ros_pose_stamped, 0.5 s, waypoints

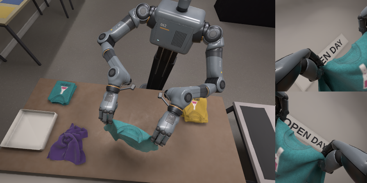R 741 -112 467, 51 12 -85, 85 10 52, 0, tips 17 43 121, 24 56 125, 6 55 124, -13 50 121. L 739 115 495, 57 -5 -82, -81 12 -57, 0, tips 17 -45 120, 24 -58 125, 6 -56 124, -13 -52 121. Base. Camera 877 40 1085, -48 -13 -87, -39 92 7
right_pose: {position: {x: 0.7414, y: -0.1115, z: 0.4673}, orientation: {x: 0.634, y: 0.724, z: 0.222, w: 0.156}}
right_gripper: {position: 0.0000}
right_thumb: {thumb_x: 0.0170, thumb_y: 0.0428, thumb_z: 0.1210}
right_index: {index_x: 0.0243, index_y: 0.0562, index_z: 0.1248}
right_middle: {middle_x: 0.0056, middle_y: 0.0555, middle_z: 0.1242}
right_ring: {ring_x: -0.0128, ring_y: 0.0501, ring_z: 0.1210}
left_pose: {position: {x: 0.7392, y: 0.1145, z: 0.4953}, orientation: {x: -0.626, y: 0.719, z: -0.217, w: 0.209}}
left_gripper: {position: 0.0000}
left_thumb: {thumb_x: 0.0168, thumb_y: -0.0450, thumb_z: 0.1205}
left_index: {index_x: 0.0245, index_y: -0.0580, index_z: 0.1247}
left_middle: {middle_x: 0.0056, middle_y: -0.0559, middle_z: 0.1237}
left_ring: {ring_x: -0.0130, ring_y: -0.0520, ring_z: 0.1211}
base: {forward: 0.0000, left: 0.0000, turn_left: 0.000}

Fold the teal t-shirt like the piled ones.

right_pose: {position: {x: 0.7606, y: -0.1168, z: 0.4761}, orientation: {x: 0.643, y: 0.699, z: 0.211, w: 0.229}}
right_thumb: {thumb_x: 0.0200, thumb_y: 0.0644, thumb_z: 0.1113}
right_index: {index_x: 0.0228, index_y: 0.0383, index_z: 0.1173}
right_middle: {middle_x: 0.0056, middle_y: 0.0477, middle_z: 0.1204}
right_ring: {ring_x: -0.0129, ring_y: 0.0500, ring_z: 0.1210}
left_pose: {position: {x: 0.7566, y: 0.1090, z: 0.4763}, orientation: {x: -0.644, y: 0.698, z: -0.221, w: 0.221}}
left_thumb: {thumb_x: 0.0201, thumb_y: -0.0637, thumb_z: 0.1115}
left_index: {index_x: 0.0235, index_y: -0.0414, index_z: 0.1176}
left_middle: {middle_x: 0.0056, middle_y: -0.0491, middle_z: 0.1205}
left_ring: {ring_x: -0.0131, ring_y: -0.0519, ring_z: 0.1211}
